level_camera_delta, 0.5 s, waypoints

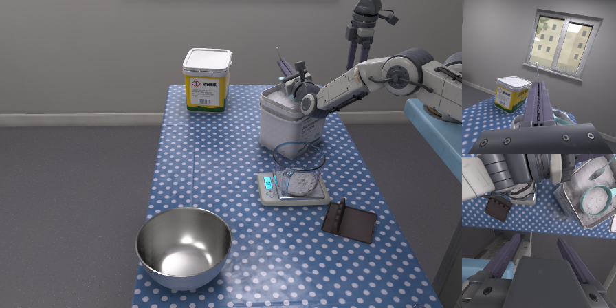R 369 483 1159, 0 100 0, -5 0 100, 80. L 173 508 1285, -31 -14 94, 91 -34 24, 1. Camera 840, 1 56 83, 100 -2 0

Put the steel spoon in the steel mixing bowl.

R500500500 L514521504496500512499
